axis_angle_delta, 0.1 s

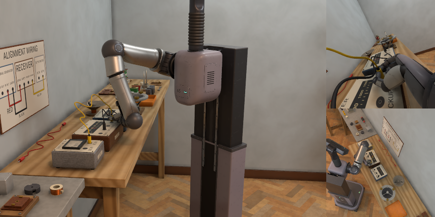R 308 -272 952, 44 -86 -26, -89 -45 1, 1, tips 16 30 90, 15 48 92, 6 38 53, -8 36 47. Base. Camera 1118 1075 1418, -62 -74 -26, -77 64 0

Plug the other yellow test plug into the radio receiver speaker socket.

position: 0.0 0.0 -0.3; rotation: 1.00 -0.06 -0.03 0.2; gripper: 0.0; thumb: 0.3 2.5 -1.9; index: 0.6 -2.5 -2.1; middle: 0.0 0.0 0.0; ring: 0.0 0.0 0.0
base: 0.0 0.0 0.0
